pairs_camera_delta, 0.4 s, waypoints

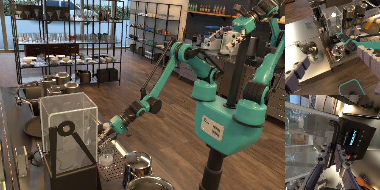R -215 232 1164, -74 64 -20, 44 68 59, 13. L 324 -220 1062, -80 60 3, -29 -44 85, 116. Camera 1844, 8 -93 -36

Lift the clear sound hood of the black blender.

R: position x=+33 y=-44 z=+1 rotation rx=-0.3 ry=-0.3 rz=+0.6 grip=-13 | L: position x=+0 y=+0 z=+0 rotation rx=+0.0 ry=+0.0 rz=+0.0
